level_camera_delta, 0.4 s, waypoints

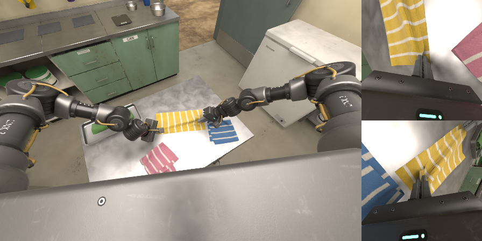R 121 662 377, -61 79 8, -78 -62 10, 2. L -123 664 314, 32 86 39, -23 47 -85, 2. Base. Head -7 60. Camera 1535, 1 87 50, 100 -1 0

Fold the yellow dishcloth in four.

R503499489500500500499 L502499496500500500499 B500500500
